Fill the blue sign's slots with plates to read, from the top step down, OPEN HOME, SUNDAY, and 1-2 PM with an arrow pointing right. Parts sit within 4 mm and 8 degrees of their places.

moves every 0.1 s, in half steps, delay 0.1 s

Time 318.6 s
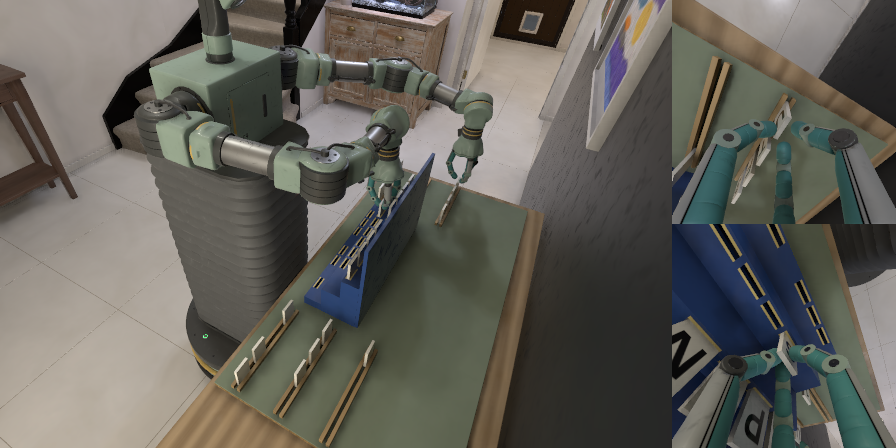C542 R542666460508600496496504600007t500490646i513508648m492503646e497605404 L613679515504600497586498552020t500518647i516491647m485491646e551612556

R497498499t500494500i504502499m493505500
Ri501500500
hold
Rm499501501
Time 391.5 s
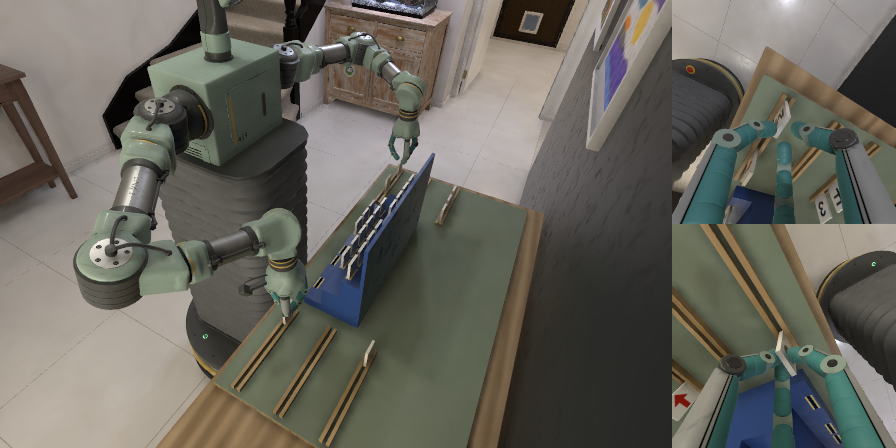C542 R482684383505600497497503600002t500491645i511506647m494501645e421612346 L566678540505600497585498552019t500518646i515491646m485491646e525607599

R506448511
R513440527
R527450558
R542466586
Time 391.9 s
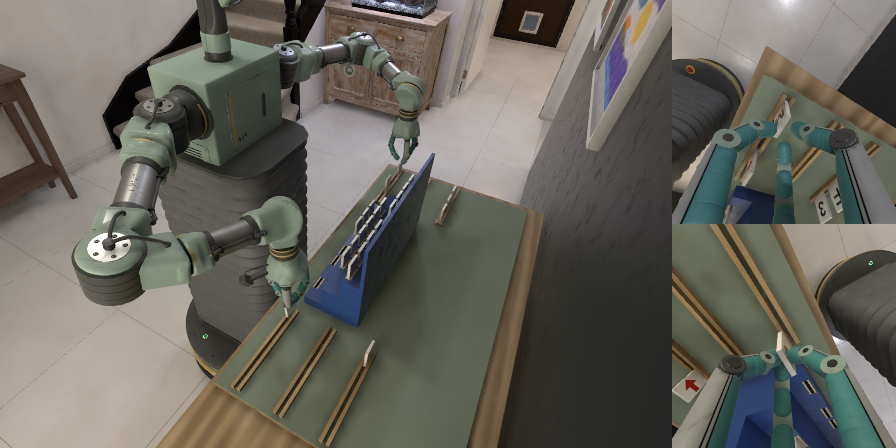C542 R483676385505600497497503600002t500491645i511506647m494501645e423609346 L566678540505600497585497552019t500518646i515491646m485491646e525607599

R556482608
R563492621e645506544
R567496628e649512556
R566498630i483490489e649510569
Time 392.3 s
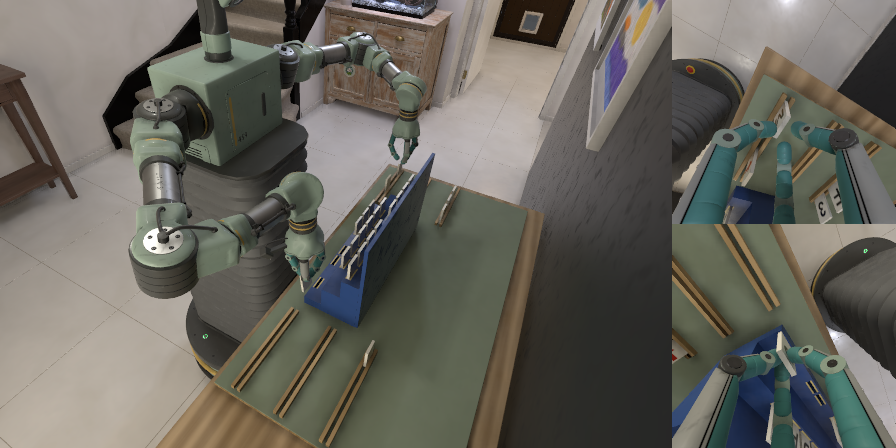C542 R492673402505600497497503600002t500491645i511506647m494501645e440609350 L567678540505600497585498552019t500518646i515491646m485491646e525608599

R564498631e641518580
R562498628m514495491e631518586
R559498621e617516589
R555500606
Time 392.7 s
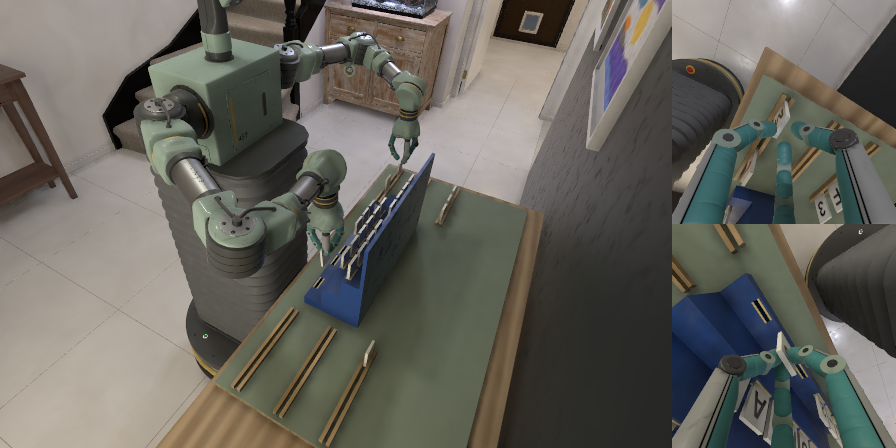C542 R503673423505600497497503600002t500491645i511506647m494501645e464611362 L567678540505600497585497552019t500518646i515491646m485491646e525607599

R549504582
R541506555
R531508528
R521508509
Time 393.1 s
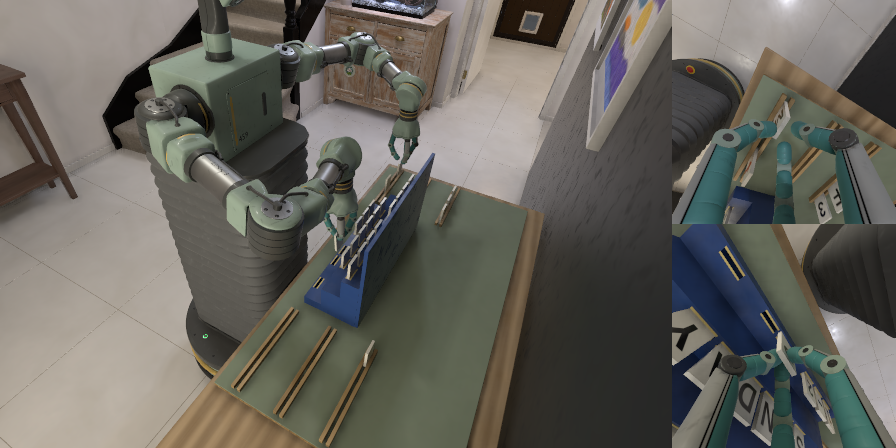C542 R512674436504600497497503600002t500491645i511506647m494501645e478613374 L567679540505600497585498552019t500518646i515491646m485491646e525607599

R512506501
R505504497
hold
R499498498499500498500
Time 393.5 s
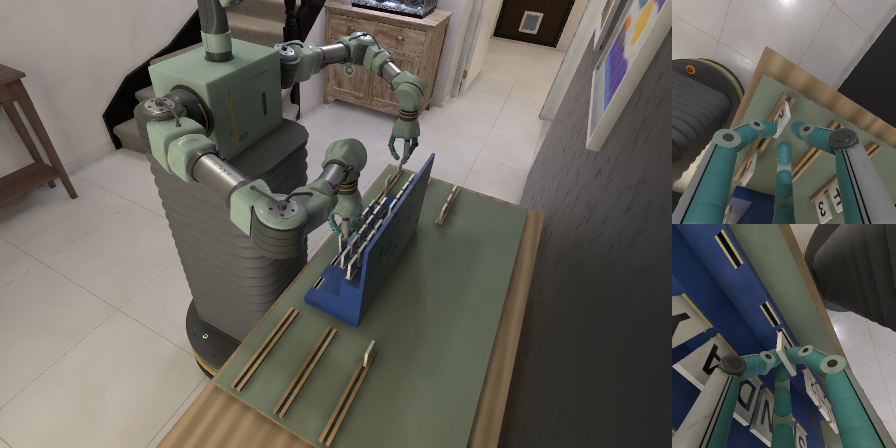C542 R514676437505600497497503600002t500491645i511506647m494501645e479614376 L567678540505600497585498552019t500518646i515491646m485491646e525607599

Ri483489489
hold
hold
hold
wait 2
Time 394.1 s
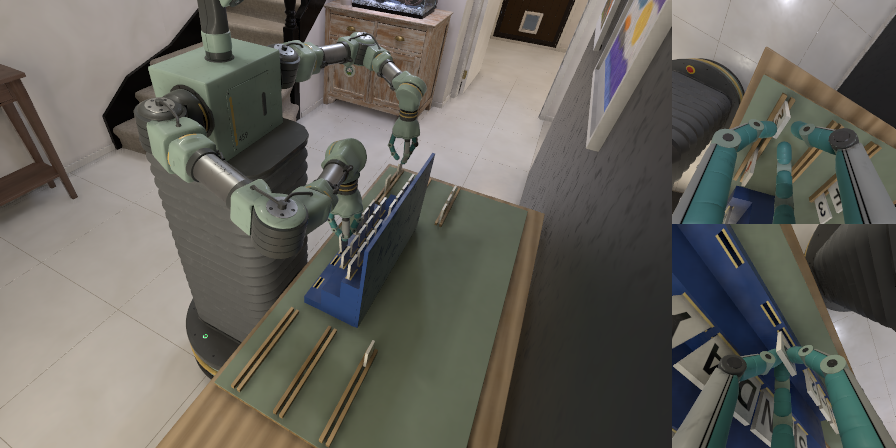C542 R514676436505600497497503600002t500491645i511506647m494501645e479614376 L567678540505600497585498552019t500518646i515491646m485491646e525607599

hold
R497498499 L497498499
R498502501498496501500 L497502499
R496506502496494502500 L498508501
R496510502 L498510501
R496512502 L498512501
R497512499 L498512501
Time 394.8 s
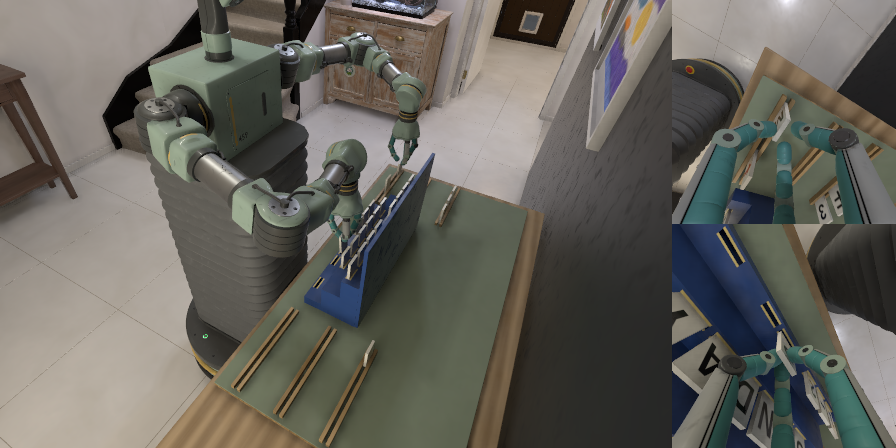C542 R514677437504600496495505600002t500491645i511506647m494501645e480614376 L567680540504600497585498552019t500518646i515491646m485491646e525608599

R499510498 L497512499
R501510497 L497512499
R501508497 L497512499
R501508497 L497512499
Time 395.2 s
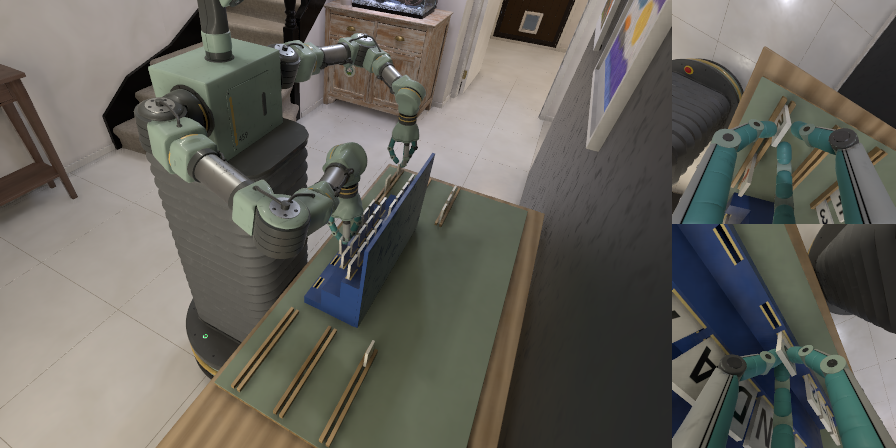C542 R514679437504600495495505600002t500491645i511506647m494501645e480615377 L567682540505600497585498552019t500518646i515491646m485491646e525608599

R501506497
R501506497
R501504497
hold
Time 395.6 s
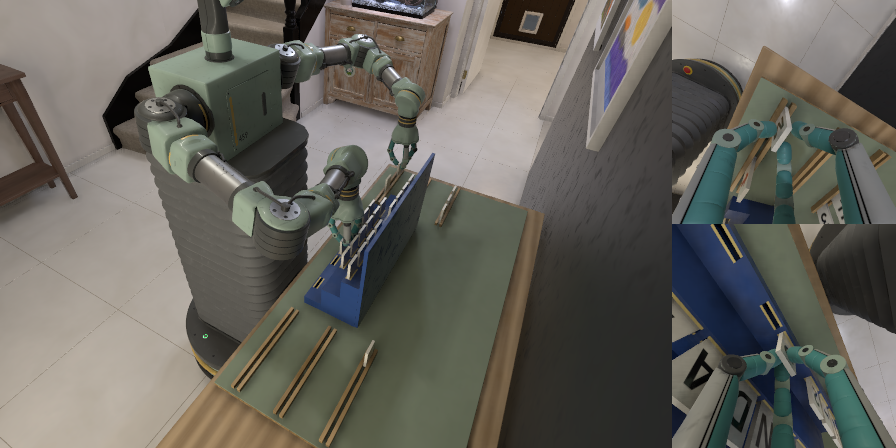C542 R515680436504600495495505600002t500491645i511506647m494501645e480616377 L567684540505600497585498552019t500518646i515491646m485491646e525609598

hold
hold
Rt500506497i488493494m509497495 Lt500495500i496502500m504502500
Rt500501499i497498499m502499499
Rt500499500i501500500m499501500 Lt500495500i496502500m504502500
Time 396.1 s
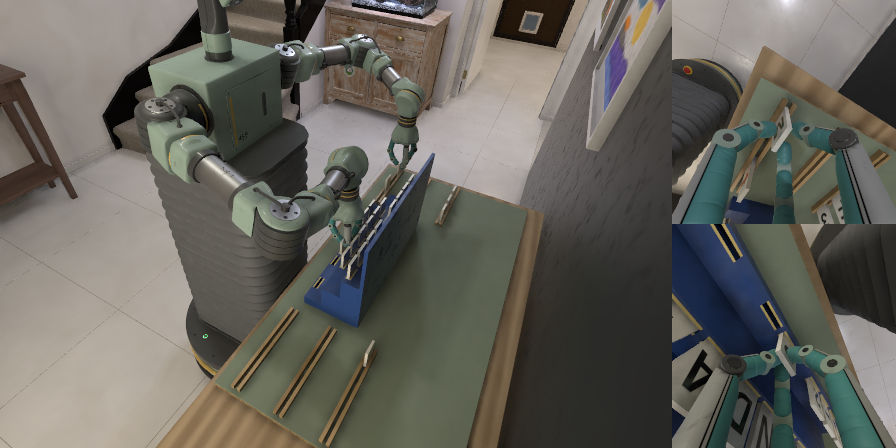C542 R515681436504600496495505600002t500491645i511506647m494501645e480616377 L567684540505600497585498552018t500517646i515491646m485492646e525609598

Rt500498500i502501500m498501500 Lt500495500i496503500m504502500
Rt500497500i503502500m497502500 Lt500495500i496503500m504502500
Rt500495500i504502499m494504500 Lt500501500i501500500m505502500
Rt500494500i503502499m493506500 Lt500501500m505503500
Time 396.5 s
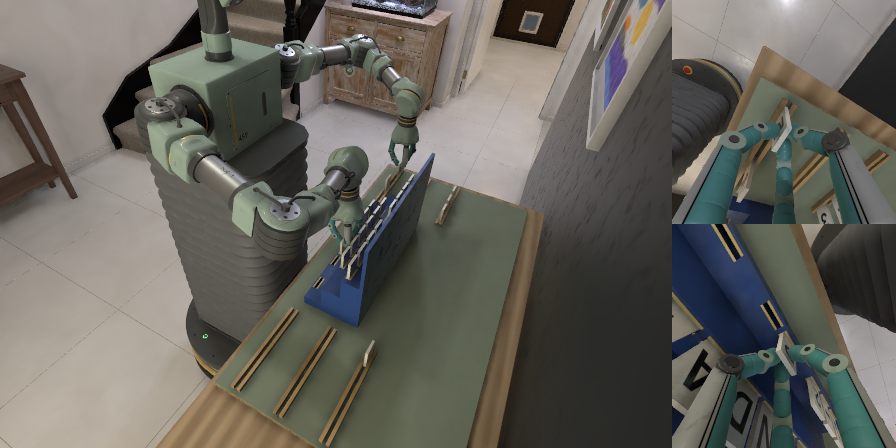C542 R515681436504600495495505600008t500488645i514507647m492502645e480616377 L567684540505600497585498552008t500511647i512493647m489494647e525609598

Rt500496501i501501500m494506501 Lm506503499
Lt500498499i497502498m503501498
Rt500499501 Lt500493497i490505496m508504495
Lt500489494i484509492m513507491
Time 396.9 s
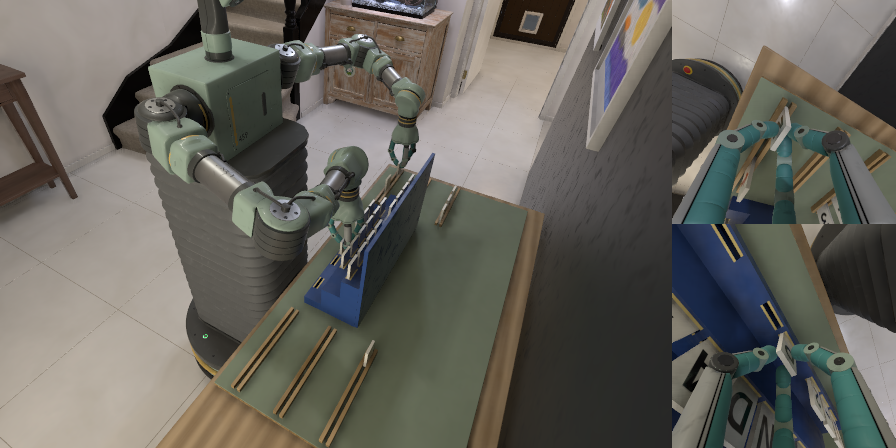C542 R515681436504600495495505600019t500483646i516509647m485508646e480616377 L567684540505600497585498552007t500512647i513493647m493497647e525609598

Lt500488493i482510489m516508489
R497492499 L497494499t500489494i483509490m515507490
R496478497 L497482499
R492462493 L495468496i483509490
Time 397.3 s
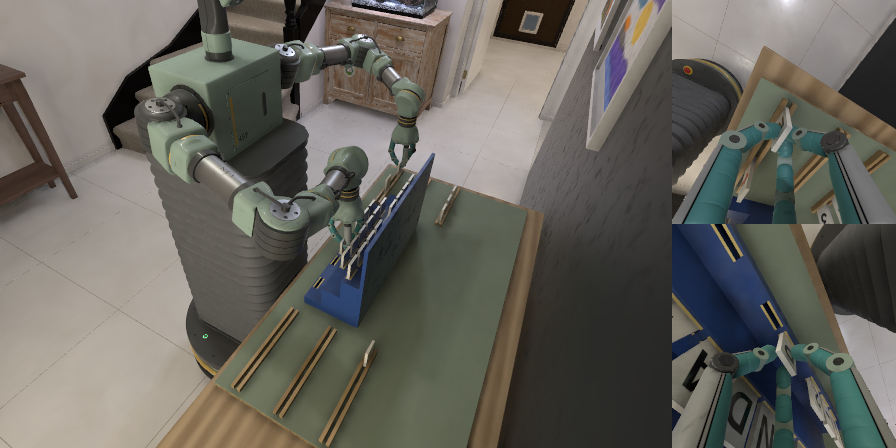C542 R515681436504600495495505600019t500482646i516509647m485508646e480616377 L567684540504600497585498552002t500508645i511494646m494498645e525609598

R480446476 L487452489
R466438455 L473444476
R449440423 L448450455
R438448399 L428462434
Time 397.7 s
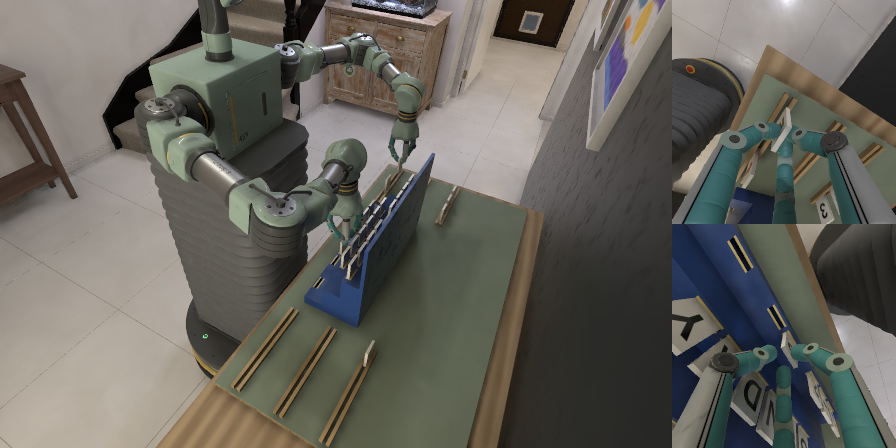C542 R513674433505600495495505600019t500482646i516509647m485508646e478611374 L565678539505600497585498552002t500508645i511494646m494498645e525608599

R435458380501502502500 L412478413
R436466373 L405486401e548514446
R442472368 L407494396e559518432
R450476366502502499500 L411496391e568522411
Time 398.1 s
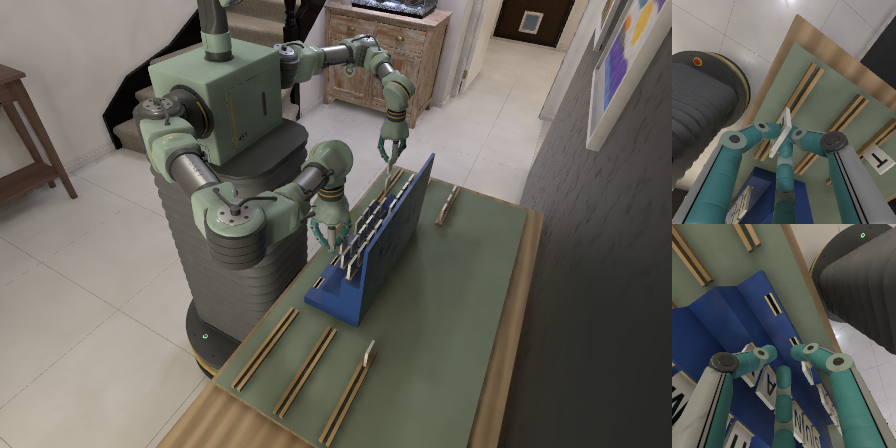C542 R504666416504600496495504600019t500482646i516509647m485508646e462605360 L553674526505600497585497552002t500508645i511494646m494498645e529608595

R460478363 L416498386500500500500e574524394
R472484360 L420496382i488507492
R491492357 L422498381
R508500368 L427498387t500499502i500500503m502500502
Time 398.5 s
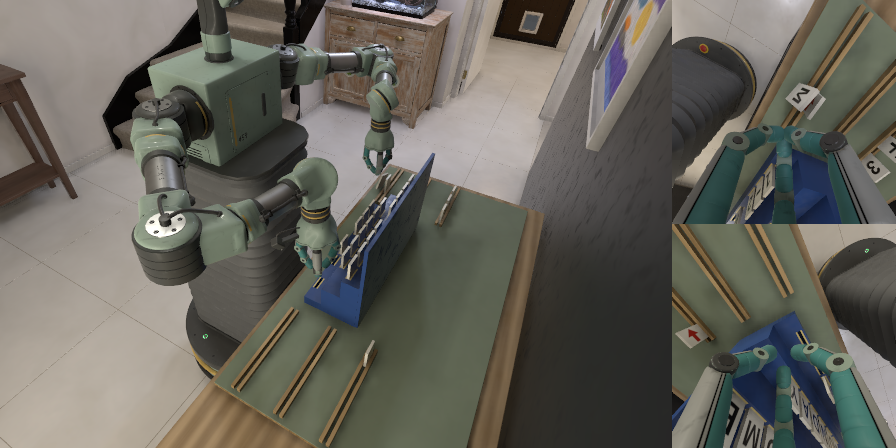C542 R497663394505600497496503600019t500482646i516509647m485508646e441602350 L540674508505600498585497552000t500507645i506496644m495498645e540612580

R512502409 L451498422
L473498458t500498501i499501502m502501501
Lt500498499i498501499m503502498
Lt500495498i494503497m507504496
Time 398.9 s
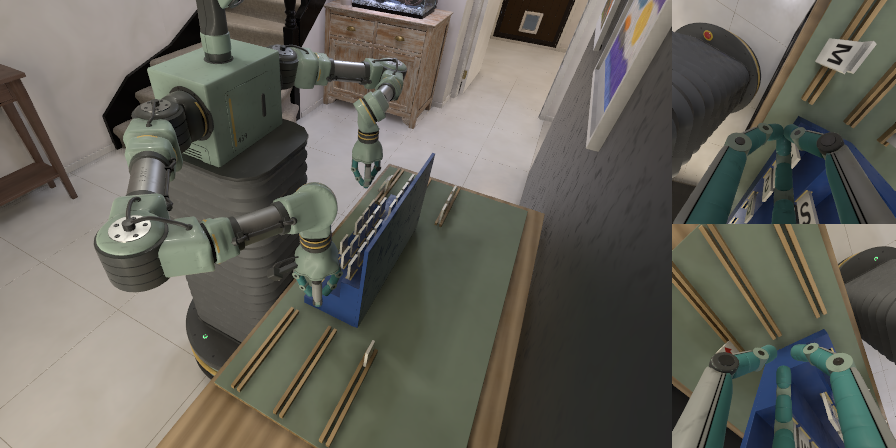C542 R498664377504600497496503600019t500482646i516509647m485508646e433601347 L531674493505600498585497552000t500508647i508495648m494496648e548616562

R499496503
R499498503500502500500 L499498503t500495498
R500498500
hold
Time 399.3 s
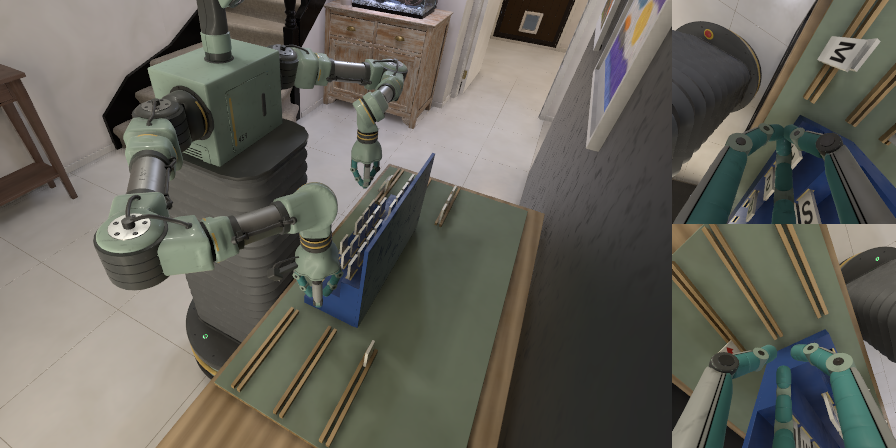C542 R498663377505600497496503600019t500482646i516509647m485508646e433601347 L530674493505600497585497552000t500507647i507496647m494496648e548616562

hold
L509494513502500504500t500498498i497502498m504503497
L520492524505500509500t500511500i509495500m492495500
L531490536508498514500t500527500i523487500m477487500
